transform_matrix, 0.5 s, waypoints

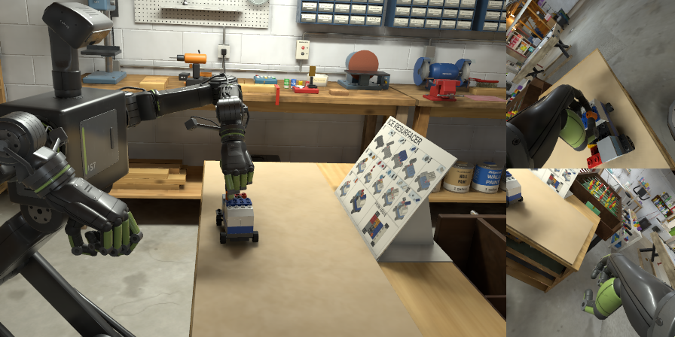R 356 -418 185, 1 0 -100, 96 26 1, 12, tips 18 28 106, 18 66 108, 6 44 74, -10 40 66, -21 39 60. L 426 34 115, 4 0 -100, -40 92 -1, 3, tips 17 -34 106, 19 -59 108, 7 -45 63, -10 -43 56, -22 -42 51. Base. Camera 710 -975 563, -21 92 -33, 97 24 5
right matrix: -0.265 0.964 0.012 0.356 0.964 0.265 0.003 -0.418 0.000 0.012 -1.000 0.185; gripper: 0.012; thumb: 0.018 0.028 0.106; index: 0.018 0.066 0.108; middle: 0.006 0.044 0.074; ring: -0.010 0.040 0.066; little: -0.021 0.039 0.060
left matrix: -0.915 -0.401 0.040 0.426 -0.401 0.916 0.005 0.034 -0.038 -0.012 -0.999 0.115; gripper: 0.003; thumb: 0.017 -0.034 0.106; index: 0.019 -0.059 0.108; middle: 0.007 -0.045 0.063; ring: -0.010 -0.043 0.056; little: -0.022 -0.042 0.051
base: 0.000 0.000 0.000

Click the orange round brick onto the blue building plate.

right matrix: -0.265 0.964 0.011 0.356 0.964 0.265 0.003 -0.418 0.000 0.012 -1.000 0.185; thumb: 0.017 0.027 0.107; middle: 0.006 0.043 0.074; little: -0.021 0.039 0.059
left matrix: -0.915 -0.401 0.038 0.425 -0.401 0.916 0.006 0.034 -0.038 -0.010 -0.999 0.107; gripper: 0.000; thumb: 0.018 -0.039 0.103; index: 0.020 -0.050 0.103; ring: -0.011 -0.042 0.056
